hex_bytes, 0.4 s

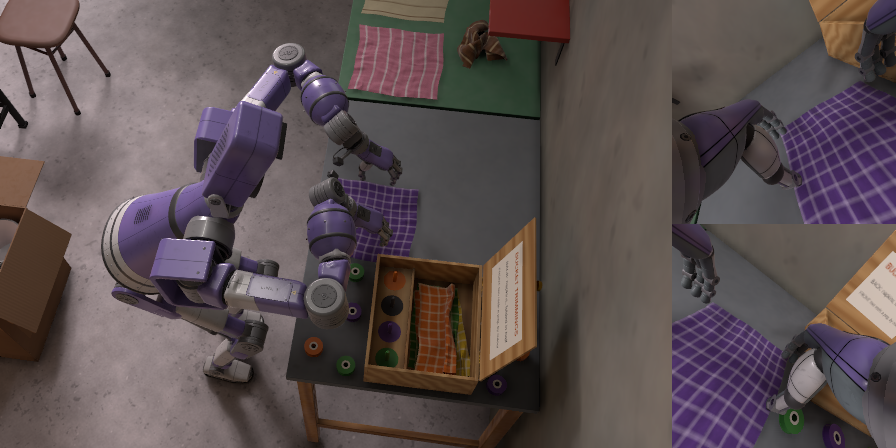R 71 1709 935, 0 100 0, 99 0 -14, 67, tips 15 6 124, 21 88 125, 3 88 125, -13 88 122. L 103 1711 1109, 0 100 -1, -99 0 14, 67, tips 15 -6 125, 21 -88 126, 4 -88 126, -13 -88 122. Base. Camera 2583, -1 87 49, 100 1 0

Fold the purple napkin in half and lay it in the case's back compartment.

8047EFA368008008004C78008008008008008008008008008008008007F1810A2F8017E38014EA800800800800800800800800800800800800800800800
